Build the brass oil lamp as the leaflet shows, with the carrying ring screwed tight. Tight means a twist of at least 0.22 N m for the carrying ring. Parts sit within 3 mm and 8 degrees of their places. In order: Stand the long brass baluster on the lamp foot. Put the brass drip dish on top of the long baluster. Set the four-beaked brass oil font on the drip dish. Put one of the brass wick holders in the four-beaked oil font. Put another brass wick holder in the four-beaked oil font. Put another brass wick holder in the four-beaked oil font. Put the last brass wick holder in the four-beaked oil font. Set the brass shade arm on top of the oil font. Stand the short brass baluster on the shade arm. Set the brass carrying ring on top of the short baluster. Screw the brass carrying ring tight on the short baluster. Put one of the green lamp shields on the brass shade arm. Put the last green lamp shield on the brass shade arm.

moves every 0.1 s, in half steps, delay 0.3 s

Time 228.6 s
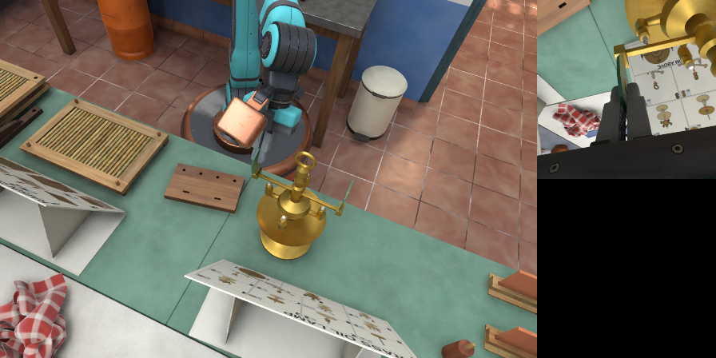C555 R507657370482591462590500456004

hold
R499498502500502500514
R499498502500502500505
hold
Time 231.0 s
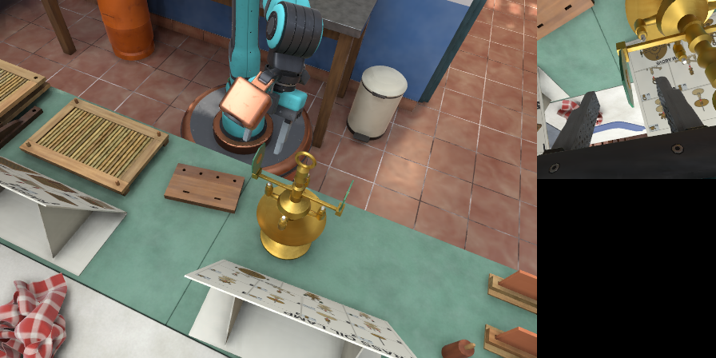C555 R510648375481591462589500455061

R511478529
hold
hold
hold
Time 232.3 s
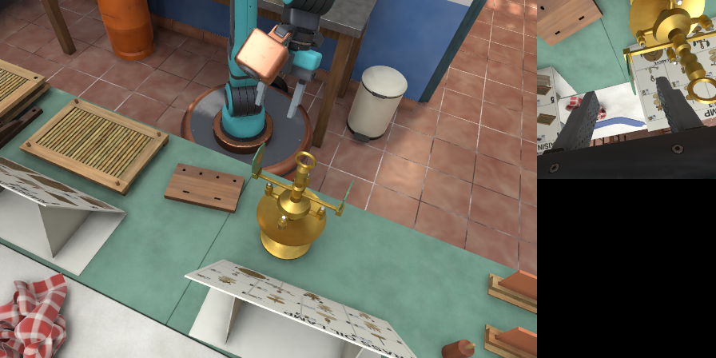C555 R515636386481591462590500455061

done
